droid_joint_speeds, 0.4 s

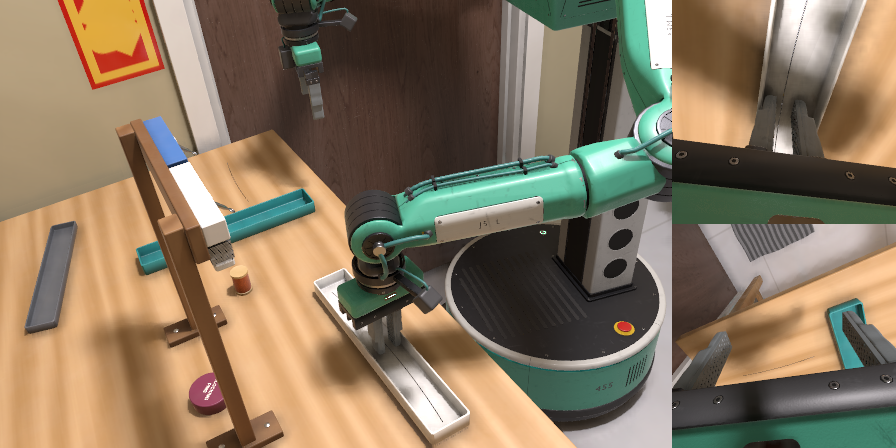R joints 69 12 -71 89 -112 103 -108, 577 28 173, 0 0 -100, 0 100 0, 110. L joints 36 57 -39 77 64 -86 -66, 590 539 22, 1 0 -100, 96 27 0, 16. Torso joints 684. Camera 717 1145 699, -11 -80 -60, -97 22 -13

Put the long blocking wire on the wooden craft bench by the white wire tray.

[0.00, 0.00, 0.00, 0.00, 0.00, 0.00, 0.00, 0.00, 0.00, -0.02, -0.01, -0.03, -0.01, 0.02, -0.01, 0.86, 0.000]
